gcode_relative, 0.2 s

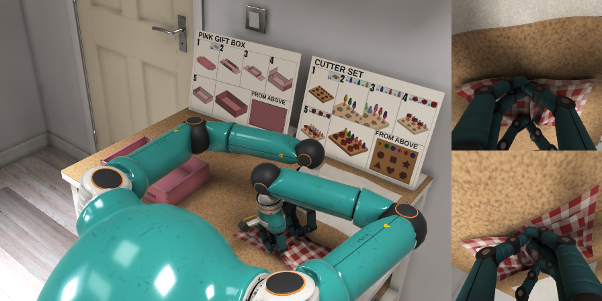R 413 4 16, 20 -2 -98, 40 91 6, 0, tips 0 -6 141, 12 6 143, -12 6 144. L 500 -9 17, -4 1 -100, -19 -98 0, 0, tips 0 5 143, 12 -8 142, -12 -5 146. Base. Camera -402 -522 897, 65 55 -53, 65 -76 0

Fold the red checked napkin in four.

T1 G91 G1 X-0.4 Y0.0 Z6.2
T2 G91 G1 X-0.6 Y-0.5 Z6.2
